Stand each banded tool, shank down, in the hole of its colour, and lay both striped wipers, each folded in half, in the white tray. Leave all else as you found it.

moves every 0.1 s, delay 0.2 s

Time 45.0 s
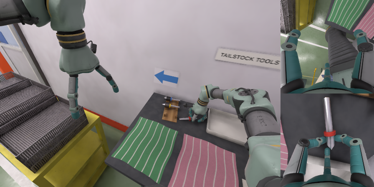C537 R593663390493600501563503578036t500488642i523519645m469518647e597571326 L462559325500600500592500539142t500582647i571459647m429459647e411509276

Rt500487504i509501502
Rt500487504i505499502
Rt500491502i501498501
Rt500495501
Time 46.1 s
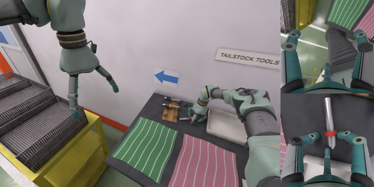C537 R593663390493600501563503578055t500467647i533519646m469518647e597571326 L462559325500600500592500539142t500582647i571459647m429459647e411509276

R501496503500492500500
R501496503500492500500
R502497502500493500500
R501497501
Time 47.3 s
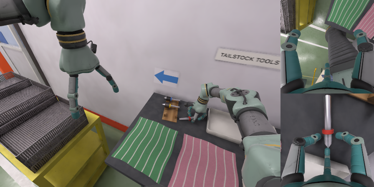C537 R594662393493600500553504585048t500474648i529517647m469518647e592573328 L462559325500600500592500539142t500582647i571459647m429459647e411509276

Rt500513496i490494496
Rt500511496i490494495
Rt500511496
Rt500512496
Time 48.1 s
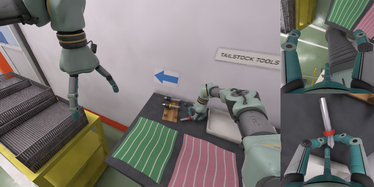C537 R594662393493600500553504585031t500492644i522515645m469518647e592573328 L462559325500600500592500539142t500582647i571459647m429459647e411509277

hold
R498491497
R496484497
R493476496500500501500
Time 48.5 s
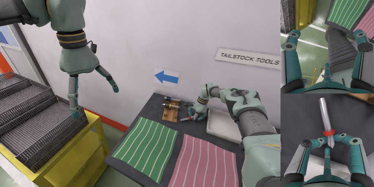C537 R594662393493600500553504585031t500492644i522515645m469518647e592573328 L462559325500600500592500539142t500582647i571459647m429459647e411509276

R489473495500500502500
R488472495500500502500
R487474495500500502500
R490481496500500502500
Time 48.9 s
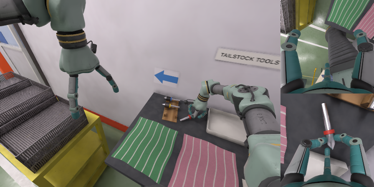C537 R592656392492600500553504585031t500492644i522515645m469518647e595569327 L462559325500600500592500539142t500582647i571459647m429459647e411509276

hold
hold
hold
hold
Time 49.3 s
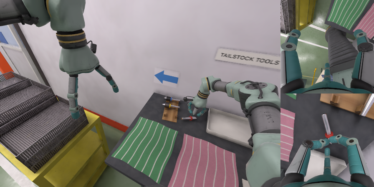C537 R589650392490599500553505585018t500499640i513507640m469518647e598564326 L462559325500600500592500539142t500582647i571459647m429459647e411509277

hold
hold
R499499497
hold
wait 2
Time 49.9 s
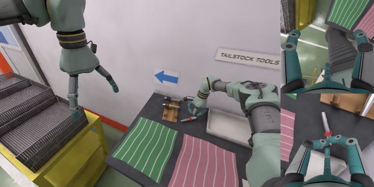C537 R589651392490599500553506585018t500499640i512506640m469518647e598564326 L462559325500600500592500539142t500582647i571459647m429459647e411509276

hold
Rt500490503i495498500m504497501
R499498498
Rt500490503i495498500m504497501
Rt500489503i495497500m505497501
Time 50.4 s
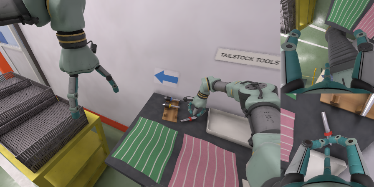C537 R589651392490599500553506585018t500494642i510505641m470517647e598565326 L462559325500600500592500539142t500582647i571459647m429459647e411509276

Rt500489502i495497500m505498501
Rt500489502i495497500m505498501
Rt500488502i497498501m505497501
Rt500488502i499500502m504497501
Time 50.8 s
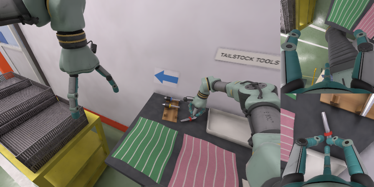C537 R589651392490599500553506585019t500480645i504502641m476514648e598565326 L462559325500600500592500539142t500582647i571459647m429459647e411509276

Rt500488501i501501502m505497500
Rt500489501i502501503m506496500
Rt500489500i503501503m507496499
Rt500491500i503501503m507496499
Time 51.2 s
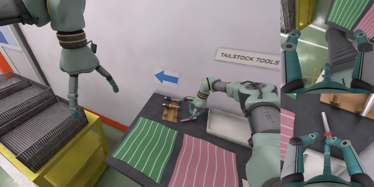C537 R589651392490599500553506585024t500465647i503502643m481511649e598565326 L462559325500600500592500539142t500582647i571459647m429459647e411509276

Ri502501502m508496498
Rm507496498
R500497497500502501500
R501496496499507502500
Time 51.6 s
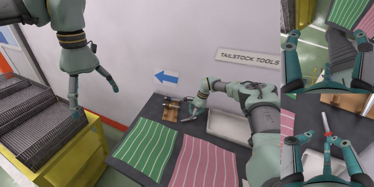C537 R589651392490599500553506585027t500455647i507504646m490506648e598565326 L462559325500600500592500539142t500582647i571459647m429459647e411509276

R502496495498512504500
R503495494497518506500
R503495493497521508500
R504495492497523509500
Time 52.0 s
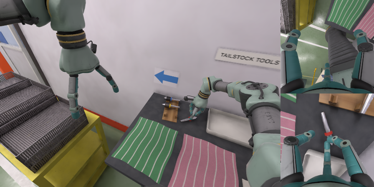C537 R589650391487599499559508580025t500455647i507504647m492504647e599565326 L462559325500600500592500539142t500582647i571459647m429459647e411509276

R504495492497523509500
R503494492497523509500
R503494492497523508500
R503494492497523508500
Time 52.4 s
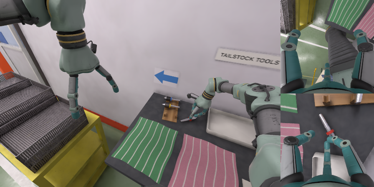C537 R590649389477597500577518562025t500455647i507504647m492504647e602565323 L462559325500600500592500539142t500582647i571459647m429459647e411509276

R503495492497523508500
R503495492497523509500
R503495492497523509500
R504495492497523509500
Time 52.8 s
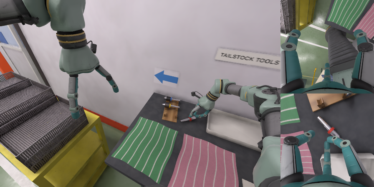C537 R591648388469595504588527539025t500455647i507504647m492504647e607565319 L462559325500600500592500539142t500582647i571459647m429459647e411509277

R504495492496523508500
R504495493496524508500
R503495493495524507500
R504496493495523507500
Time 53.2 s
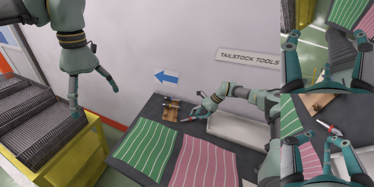C537 R592647386461592510592537514025t500455647i507504647m492504647e612565315 L462559325500600500592500539142t500582647i571459647m429459647e411509277

R503496494494523507500
R504496494494523507500
R504497495493523506500
R504497494492523506500e504497495
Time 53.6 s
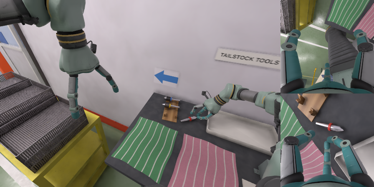C537 R594646385457589516588545486025t500455647i507504647m492504647e616565311 L462559325500600500592500539142t500582647i571459647m429459647e411509277

R503497495492523505500e503497497
R504497495491523505500e502497498
R504498496491522505500
R504499496490522505500
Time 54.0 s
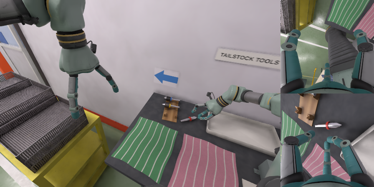C537 R595646384456588519578548460025t500455647i507504647m492504647e619564308 L462559325500600500592500539142t500582647i571459647m429459647e411509277

R504498497490522505500
R505498497490522504500
R505498497489522504500
R505499497489522504500
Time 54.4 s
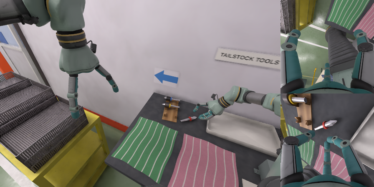C537 R597646383456587521562546436025t500455647i507504647m492504647e620563307 L462559325500600500592500539142t500582647i571459647m429459647e411509277

R504499497489522505500
R504499498489522505500
R504499498488521505500
R504499498488521504500
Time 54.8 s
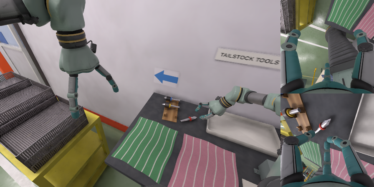C537 R599646383457588521541540418025t500455647i507504647m492504647e620563306 L462559325500600500592500539142t500582647i571459647m429459647e411509277

R504499497488521504500
R504499497489522504500
R504499497489522504500
R505499497489522504500
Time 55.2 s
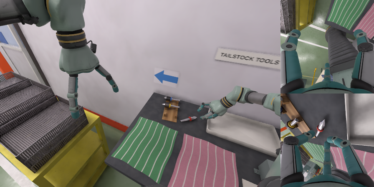C537 R600647382457588519517529406025t500455647i507504647m492504647e619563307 L462559325500600500592500539142t500582647i571459647m429459647e411509277

R504499497489520504500
R503499498491517504500
R502499498493513503500
hold
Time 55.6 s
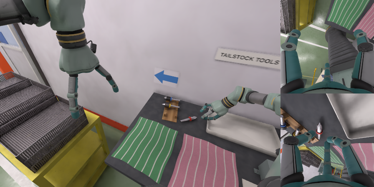C537 R602647382457588519492517402025t500455647i507504647m492504647e619564307 L462559325500600500592500539142t500582647i571459647m429459647e411509277

hold
hold
hold
B497498502
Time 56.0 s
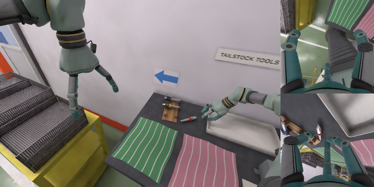C537 R603647382457588518483512402025t500455647i507504647m492504647e619564307 L462559325500600500592500539142t500582647i571459647m429459647e411509277

B491492510
B481484522
B471475535
B462467544
B456461551
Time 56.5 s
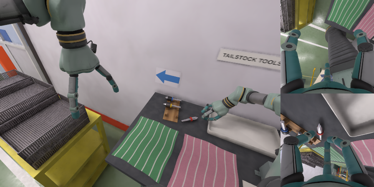C537 R604647381457589518483512402025t500455647i507504647m492504647e621564306 L463559325500600500592500539142t500582647i571459647m429459647e413509275

B452457556
B451455558
B452456558
B454459555
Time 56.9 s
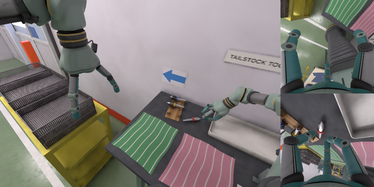C537 R604647382457588519483512402025t500455647i507504647m492504647e620564308 L463558324500600500592500539142t500582647i571459647m429459647e411509277

B459464549
B466470540
B475478529
B485487517
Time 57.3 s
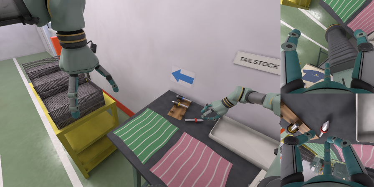C537 R602647383457588518483512402025t500455647i507504647m492504647e618564308 L461559325500600500592500539142t500582647i571459647m429459647e410509277

hold
hold
hold
hold
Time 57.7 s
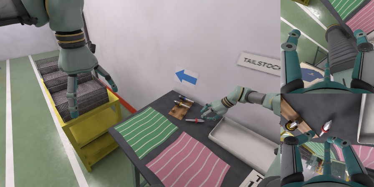C537 R601647383457588518483512402025t500455647i507504647m492504647e616564309 L461558326500600500592500539142t500582647i571459647m429459647e408509278

hold
hold
hold
hold
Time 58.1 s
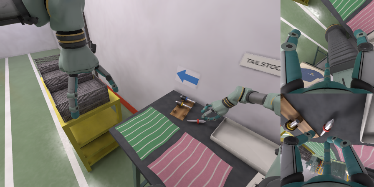C537 R603647382457589518483512402025t500455647i507504647m492504647e620564307 L462559325500600500592500539142t500582647i571459647m429459647e412509276

hold
hold
hold
hold
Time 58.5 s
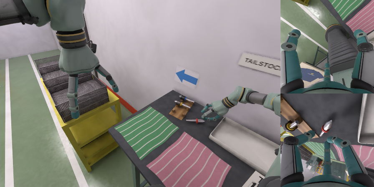C537 R602647382457588518483512402025t500455647i507504647m492504647e618564308 L462559325500600500592500539142t500582647i571459647m429459647e410509277

hold
R500507498
R499517498500500501500 L499499498
R498526498500499501500
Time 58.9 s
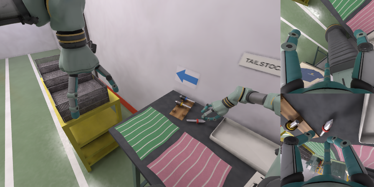C537 R603647382457588518483512402025t500455647i507504647m492504647e619564307 L462559325500600500592500539142t500582647i571459647m429459647e411509277

R498529498
R498527499501499501500
R499523499
R500517500
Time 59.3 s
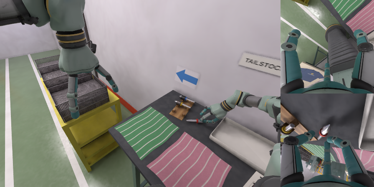C537 R602654382456588518484512402025t500455647i507504647m492504647e616568310 L462559325500600500592500539142t500582647i571459647m429459647e410509277

R500511501
hold
R499501499
hold
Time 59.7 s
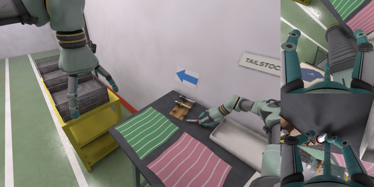C537 R603662382455588518484512402025t500455647i507504647m492504647e612574313 L462559325500600500592500539142t500582647i571459647m429459647e410509276

hold
hold
Rt500511500
Rt500512503
Rt500519499
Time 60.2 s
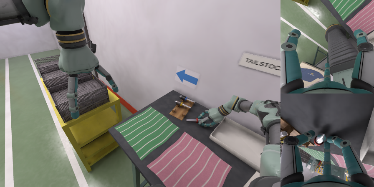C537 R603662383455588518484512402025t500455647i507504647m492504647e612574313 L462559325500600500592500539142t500582647i571459647m429459647e411509276

Rt500524494
Rt500525491
Rt500525489m501497498
Rt500524489i498494498m501491497
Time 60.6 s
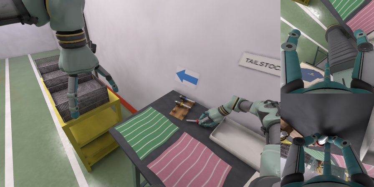C537 R603662383455588518484512402014t500473647i507505647m493506648e612574313 L462559325500600500592500539142t500582647i571459647m429459647e410509276

Rt500524487i497488496m502485494
Rt500524487i497483494m505482493
Ri494482492m509480491
Ri492480491m508480491
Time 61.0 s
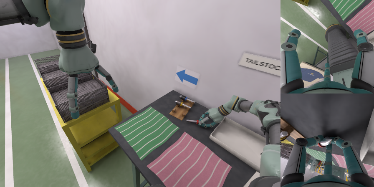C537 R603662383455588518484512402015t500480645i508510648m492511648e612574313 L462559325500600500592500539142t500582647i571459647m429459647e410509276

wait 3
R499497498
hold
hold
R498494499499500497500
R497491499498500494500
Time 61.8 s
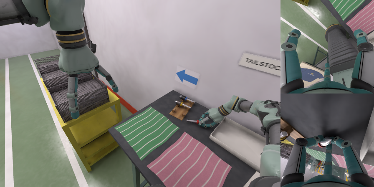C537 R603662383455588518484512402014t500480645i508509648m492511647e612574313 L462559325500600500592500539142t500582647i571459647m429459647e410509276

R496488499497500490500
R495487499497500488500
R493486499496500485500
R492484500495500484500
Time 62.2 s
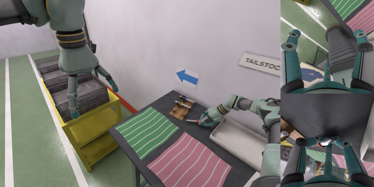C537 R602661383460590517484511402014t500480645i508509648m493511647e612572313 L462559325500600500592500539142t500582647i571459647m429459647e410509276

R491483500495500483500
R491483501495500482500
R491484501495500482500
R490484501495500482500
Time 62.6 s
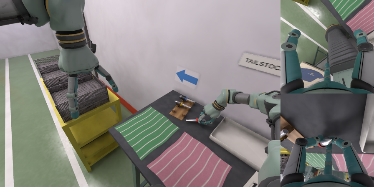C537 R601657383476596512486509401014t500480645i508509648m493511647e612565314 L462559325500600500592500539142t500582647i571459647m429459647e410509276

R489485501495500482500e481492518
R489486501495500483500e481496516
R490488501495500485500
R492490500496500488500
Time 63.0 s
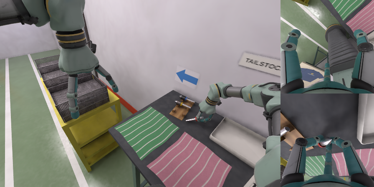C537 R598653384496600506487506401014t500480645i508509648m493511647e609560318 L462559325500600500592500539142t500582647i571459647m429459647e411509276

R495492500
R498495498499500496500
hold
hold
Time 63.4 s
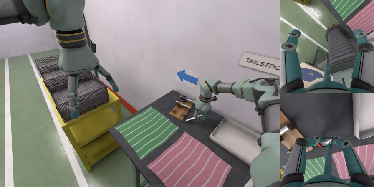C537 R596650385511599501488503401014t500480645i508509648m493511647e604558322 L462558325500600500592500539142t500582647i571459647m429459647e411509276

hold
hold
hold
R497496499500500498500
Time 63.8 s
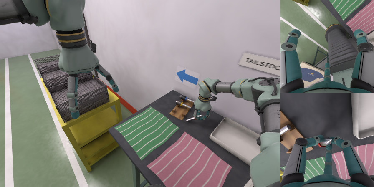C537 R596650385512599501488502401014t500480645i508509648m493511647e604558322 L462558325500600500592500539142t500582647i571459647m429459647e411509276

R495495500499500495500
R492493500497499491500e483503511
R489491501496499487500
R487490501496500484500
R486490502495500483500
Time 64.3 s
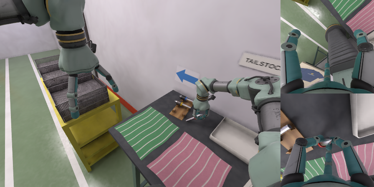C537 R595649385518598499489501401014t500480645i508509648m493511647e602558324 L462559325500600500592500539142t500582647i571459647m429459647e411509276

R485490502495500482500e462505521
R485490503495500482500
R485489502495500483500
R486488501496500484500e462508517
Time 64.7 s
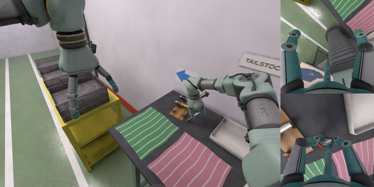C537 R591646386536593494489498401014t500480645i508509648m493511647e593558330 L462559325500600500592500539142t500582647i571459647m429459647e411509276

R488483501496500486500e467504512
R489478500497500488500e473501510
R492472499497501490500e479497507
R493469496498501492500
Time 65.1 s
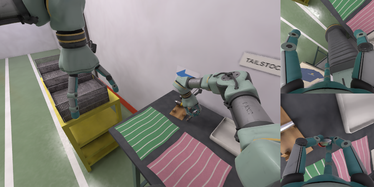C537 R588642387552585489488495401013t500480645i508508648m493511647e582559334 L462559325500600500592500539142t500582647i571459647m429459647e411509276

R497468489498504493500
R500468482498506494500
R505469476498509496500
R507472471498511497500
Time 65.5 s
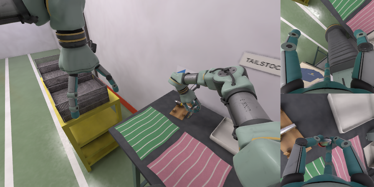C537 R586633386560579486485494401013t500480645i508508648m493511647e578555336 L462558325500600500592500539142t500582647i571459647m429459647e411508276

R509473468498512497500e517489493
R509475465498512497500
R510479463498513497500
R511483460497515497500
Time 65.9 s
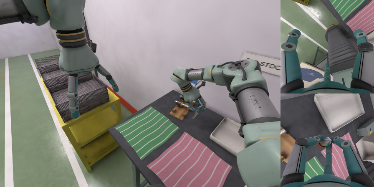C537 R589624377560576477473492404013t500480645i508508648m493511647e583549334 L462558325500600500592500539142t500582647i571459647m429459647e411508276

R511488458497516497500
R512492456497517497500
R513495455497517497500
R513496455498517496500
